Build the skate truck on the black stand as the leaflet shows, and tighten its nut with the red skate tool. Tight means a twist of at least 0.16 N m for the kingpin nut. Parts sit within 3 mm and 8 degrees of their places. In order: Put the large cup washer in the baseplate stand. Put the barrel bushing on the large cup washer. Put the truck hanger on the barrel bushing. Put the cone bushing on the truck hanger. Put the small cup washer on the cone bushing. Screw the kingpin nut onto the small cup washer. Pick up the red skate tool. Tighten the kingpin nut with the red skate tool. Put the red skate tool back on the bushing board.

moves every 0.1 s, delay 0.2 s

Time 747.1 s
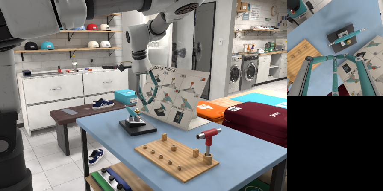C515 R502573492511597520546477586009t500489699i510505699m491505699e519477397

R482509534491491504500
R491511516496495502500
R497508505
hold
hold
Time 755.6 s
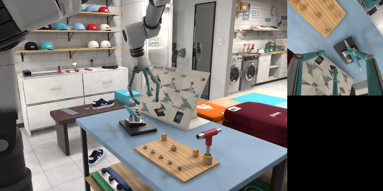C515 R507570493521595521418506557079t500454700i540523700m460523700e510458401

R535494448489444478500e523508432
R535495450485444477500e519510436
R536495450482445478500e516516439
R536496451480445479500
R536497451480445483500
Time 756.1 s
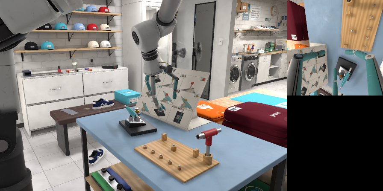C515 R522567473526590534408534481079t500454700i540523700m460523700e520457373

R536498452480445487500e509526441
R535498454481446493500e509536443
R535499456481447497500e508541452
R535499457480447500500e506536467
R535500458479446502500e504525483
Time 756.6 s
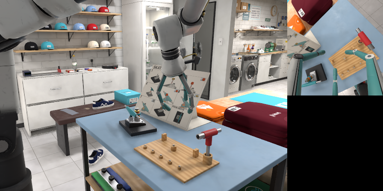C515 R537567453522593529458536417079t500454700i540523700m460523700e525465350

R534501459479446504500
R534503460479446505500
R527507467482455504500
R518512478488469503500
R508513489493484501500
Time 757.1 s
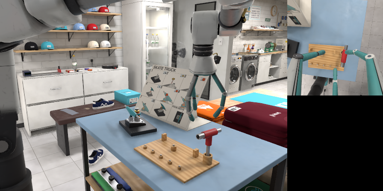C515 R551568434504599511528509404079t500454700i540523700m460523700e527475343

R502508496497493500500
hold
hold
hold
hold
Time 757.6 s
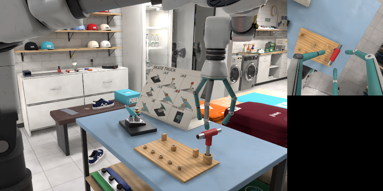C515 R556572428500600500553500415079t500454700i540523700m460523700e528478346

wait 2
R498504501
R498510501
R498521501
R499529501
R499535500e503516506
R499537500e503517507
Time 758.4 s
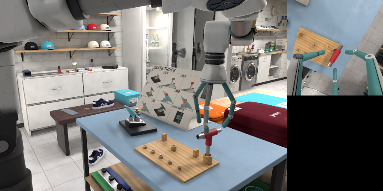C515 R555576428500600500553500415079t500454700i540523700m460523700e528479346

R498531500
R498523500
R498512501
hold
hold
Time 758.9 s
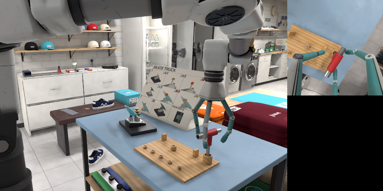C515 R556589428500600500553500415079t500454700i540523700m460523700e529485348

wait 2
Rt500506500i495497500m505497500
Rt500511500i490494500m510494500
Rt500512500i490494500m510494500
Rt500513500i490494500m510494500
Rt500513500i489494500m511494500
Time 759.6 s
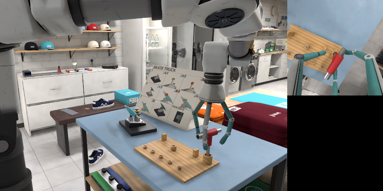C515 R556590428500600500553500415069t500459700i535521700m465521700e529485349

Rt500513500i489494500m511494500
Rt500513500i489494500m511494500
Rt500506500i490494500m510494500
Rt500506500i495497500m505497500
Rt500503499i498499499m502499499
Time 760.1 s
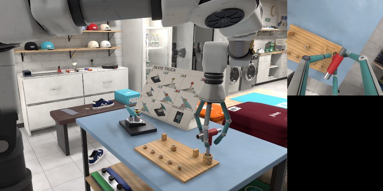C515 R556590428500600500553500415029t500480700i519511700m481511700e529485349

Rt500508498i494496498m506496498
Rt500501500i499499500m502498500
Rt500503499i496497499m504497499
Rt500507498i492495497m509494497
R498496500t500509497i491494496m510494496
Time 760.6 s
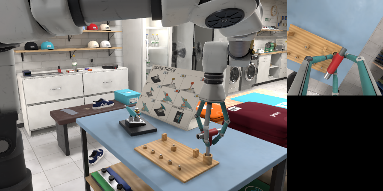C515 R556590428500600500553500415018t500485700i513508700m487508700e529485349

R498490500t500507498i493495497m508495497
R498478500t500505498i494496498m506496497
R498464501i495497498
R493455507501497497500m505496498
R485452516504493494500t500506498i493496497m507495497
R474455527507487489500t500509497i490493496m510493496e495474495
